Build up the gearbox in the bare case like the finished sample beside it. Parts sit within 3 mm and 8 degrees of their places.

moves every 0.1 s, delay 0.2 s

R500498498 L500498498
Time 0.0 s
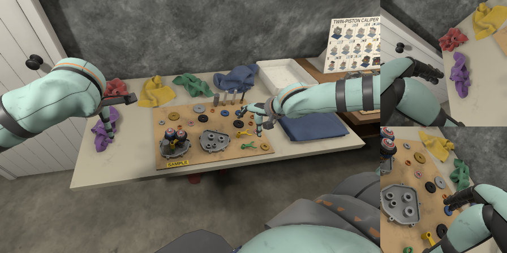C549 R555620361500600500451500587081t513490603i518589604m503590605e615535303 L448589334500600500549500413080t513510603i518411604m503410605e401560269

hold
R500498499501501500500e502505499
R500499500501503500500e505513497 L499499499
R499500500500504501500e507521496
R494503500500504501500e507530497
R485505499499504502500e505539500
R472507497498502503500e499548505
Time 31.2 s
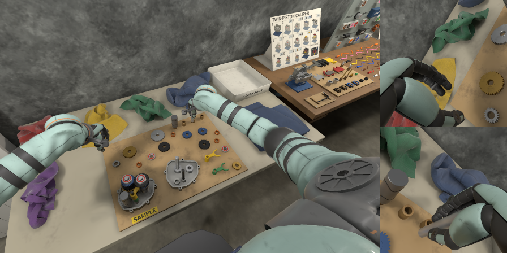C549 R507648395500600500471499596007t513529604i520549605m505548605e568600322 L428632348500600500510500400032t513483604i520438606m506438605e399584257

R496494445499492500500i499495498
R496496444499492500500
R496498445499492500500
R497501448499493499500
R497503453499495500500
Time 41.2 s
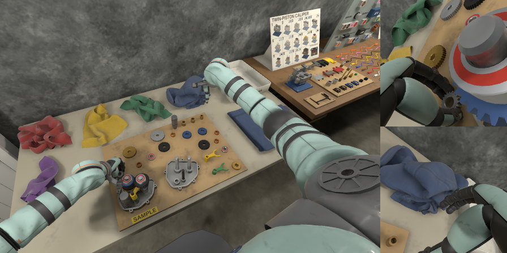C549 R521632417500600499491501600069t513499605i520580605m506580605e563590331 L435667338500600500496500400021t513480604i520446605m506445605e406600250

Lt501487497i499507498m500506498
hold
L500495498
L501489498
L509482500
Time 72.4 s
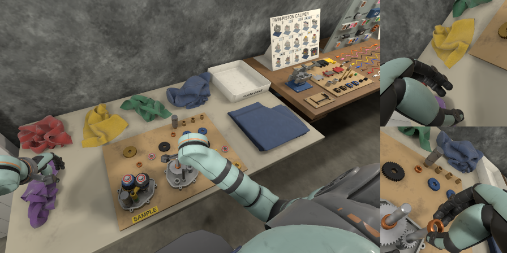C549 R504643343500600500506500600017t513524604i520553605m506553605e565624286 L402632320500600500523500403029t513482605i520440606m506440605e377562234

R501527500e510497503
R501521499e506498502
R501514499t500509497i500496499m499496498e504499502
R501507500t500503500i500499500m500498500
Rt500499500i500501500m500501500
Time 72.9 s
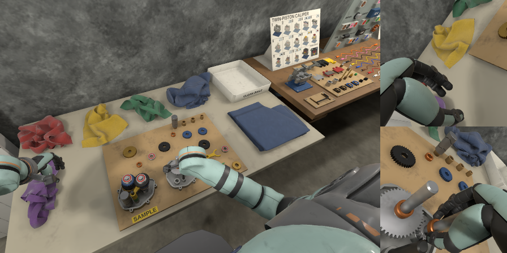C549 R504657343500600499506501600017t513524604i520553605m506553605e570623287 L402632320500600500523500403029t513482605i520440606m506440605e376562234

R501500499t500499500i500502500
Rt500499500i500502500m500502500
Rt500498500i500503500m500503500
Rt500498500
hold
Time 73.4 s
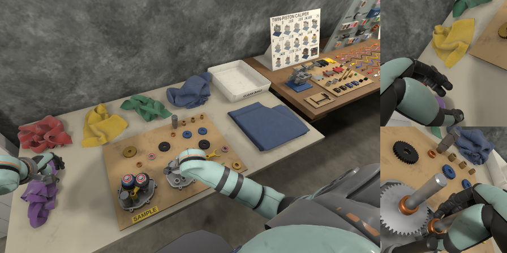C549 R504659343500600500506500600021t513522605i520555605m506555605e570623287 L402632320500600500523500403029t513482605i520440606m506440605e376562234

R500497499m500502500
R500492499
R501486499i500501500
R501475500
R501465500t500501500m500499500
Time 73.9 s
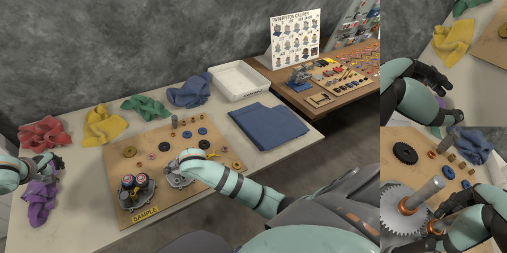C549 R504656343500600499506501600025t513520605i520557605m506558605e569623287 L402632320500600500523500403029t513482605i520440606m506440605e376562234

R500464499e487502500
R502470499500499500500
R509482499500495499500
R516495498500490499500
R520503498500486500500
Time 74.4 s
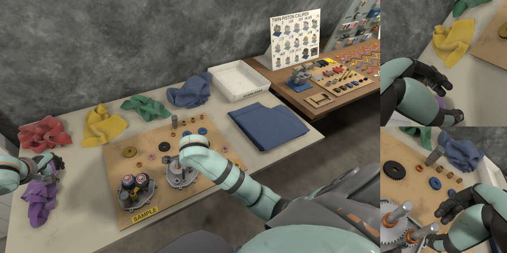C549 R505641343500600499504501600025t513521605i520558605m506558605e566624286 L402632320500600500523500403029t513482605i520440606m506440605e377562234

R520507499500484500500
R519509499500483500500
R518510498500483501500e542476508
R516510498500484501500e538475507
R516511498500484500500
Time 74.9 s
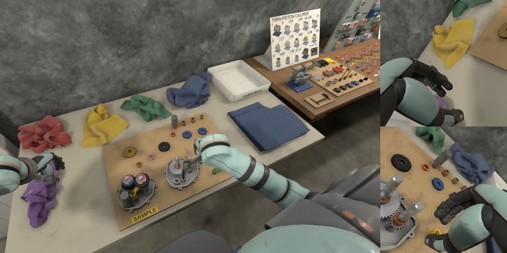C549 R514644343501600500476500597024t513521605i520558605m506558605e589614290 L402632320500600500523500403029t513482605i520440606m506440605e376562234

R517513497500484500500
R518514498500484500500
R519516498500484500500
R519519498500486501500
R513516498500491501500
